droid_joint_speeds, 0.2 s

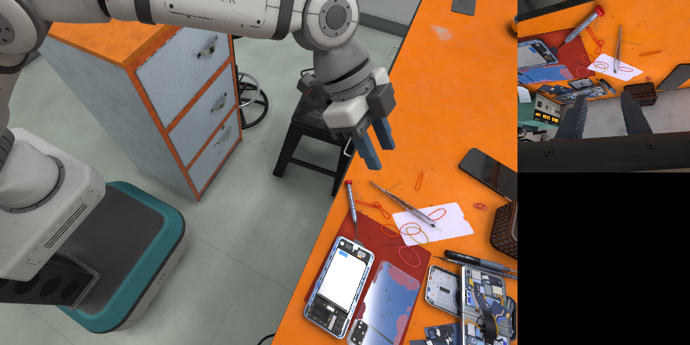R joints 58 41 61 -37 49 -121, 379 -712 145, -12 -66 -74, 98 -18 -1, 40. Torso joints 271. Camera 78 -651 516, 41 23 -88, 48 -88 -1

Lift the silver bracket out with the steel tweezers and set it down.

done
